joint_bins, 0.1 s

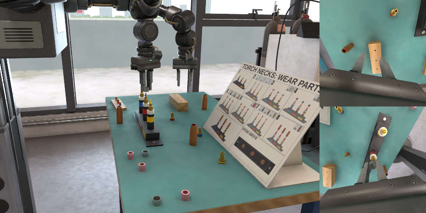R joints 100 -2 -112 107 -66 3 75, 422 -7 170, 1 0 -100, -85 -53 0, 20. L joints 93 10 -120 60 -65 17 34, 640 180 132, 1 0 -100, -94 33 -1, 42. Torso joints 829. Base. Camera 240 -972 414, 23 92 -31, 97 -24 1

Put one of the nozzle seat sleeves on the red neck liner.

125 128 126 127 129 126 127 36 128 128 128 128 128 128 128 97 128 128 128 128
